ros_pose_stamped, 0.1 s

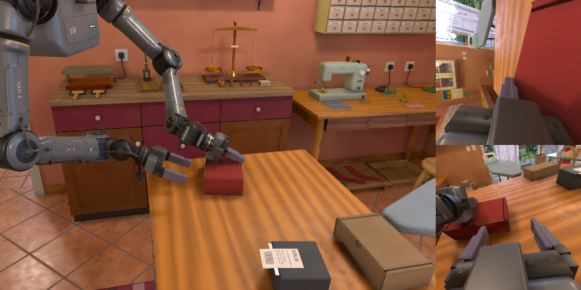R 395 -74 93, 94 4 -34, 4 -100 0, 94. L 577 73 72, 90 4 -44, -44 -1 -90, 0. Base. Camera 550 -1025 624, -5 91 -42, 100 6 2
right_pose: {position: {x: 0.3951, y: -0.0737, z: 0.0925}, orientation: {x: -0.819, y: -0.016, z: -0.573, w: 0.013}}
right_gripper: {position: 0.0938}
left_pose: {position: {x: 0.5774, y: 0.0725, z: 0.0723}, orientation: {x: -0.611, y: 0.588, z: -0.366, w: 0.384}}
left_gripper: {position: 0.0000}
base: {forward: 0.0000, left: 0.0000, turn_left: 0.000}

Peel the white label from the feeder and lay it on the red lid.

right_pose: {position: {x: 0.4008, y: -0.0874, z: 0.0924}, orientation: {x: -0.814, y: -0.039, z: -0.579, w: -0.005}}
right_gripper: {position: 0.0538}
left_pose: {position: {x: 0.5775, y: 0.0725, z: 0.0745}, orientation: {x: -0.615, y: 0.591, z: -0.362, w: 0.377}}
base: {forward: 0.0001, left: 0.0001, turn_left: 0.000}
